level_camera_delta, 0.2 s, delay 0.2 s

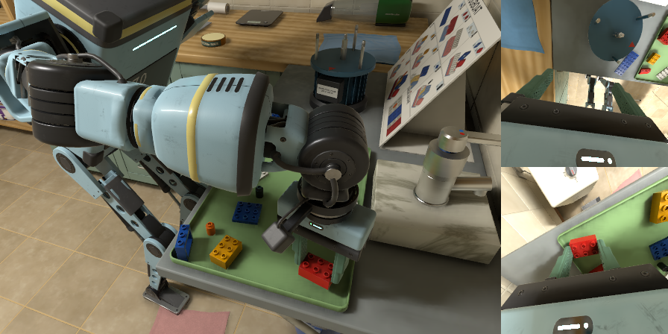R 76 422 290, 0 100 0, -83 0 56, 47. L 168 175 956, 0 100 0, -41 0 -91, 110. Camera 475, -3 63 77, 100 5 0

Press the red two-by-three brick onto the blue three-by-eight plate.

R504478576500472501489 L500500500
